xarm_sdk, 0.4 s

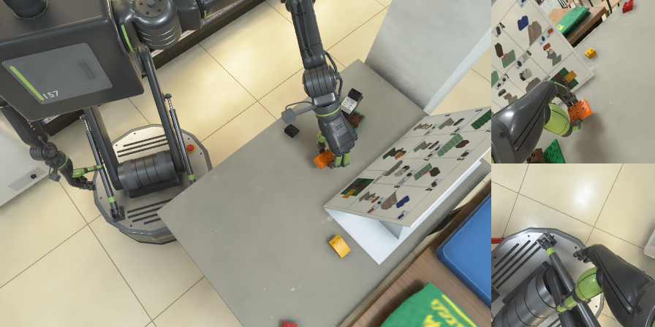R 8 -187 380, 2 78 -63, 27 -61 -74, 96, tips 15 -12 123, 21 106 124, 4 106 125, -13 107 122, -28 104 102. L 339 551 790, 1 0 -100, -95 -32 -1, 26, tips 15 -26 124, 24 -67 125, 7 -67 125, -10 -42 57, -21 -40 52. Base. Camera 650 244 1624, -39 10 -92, 29 96 -2
right.set_servo_cartesian([8.3, -186.5, 380.1, -130.3, -12.9, 9.5])
right.set_gripper_position(850)
right.move_thumb(14.9, -12.1, 123.0)
right.move_index(21.1, 105.7, 124.2)
right.move_middle(3.9, 106.3, 125.3)
right.move_ring(-12.5, 106.7, 121.6)
right.move_little(-28.2, 104.4, 102.2)
left.set_servo_cartesian([339.1, 550.6, 790.1, -179.4, -0.4, -71.1])
left.set_gripper_position(232)
left.move_thumb(15.2, -25.8, 124.3)
left.move_index(24.0, -67.1, 125.3)
left.move_middle(6.5, -66.9, 125.1)
left.move_ring(-10.1, -41.5, 57.1)
left.move_little(-21.4, -40.2, 52.1)
base.move(0.0, 0.0, 0.0)

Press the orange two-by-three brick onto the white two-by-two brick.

right.set_servo_cartesian([8.4, -186.4, 380.1, -130.3, -12.8, 9.5])
right.move_thumb(14.9, -12.0, 123.1)
right.move_index(21.1, 105.6, 124.3)
right.move_ring(-12.6, 106.7, 121.6)
left.set_servo_cartesian([336.6, 553.3, 835.0, -179.3, -0.6, -68.0])
left.set_gripper_position(99)
left.move_thumb(17.2, -47.4, 118.2)
left.move_index(22.6, -56.4, 122.6)
left.move_middle(5.9, -56.1, 121.2)
left.move_ring(-10.0, -42.9, 55.8)
left.move_little(-21.2, -40.9, 51.6)
base.move(-0.1, -0.1, 0.0)
